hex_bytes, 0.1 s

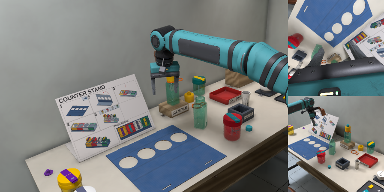R 42 450 1043, -5 99 12, -100 -4 -8, 80. Camera 1534, -4 41 91, 100 10 0

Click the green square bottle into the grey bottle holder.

7387348408217B68B845D
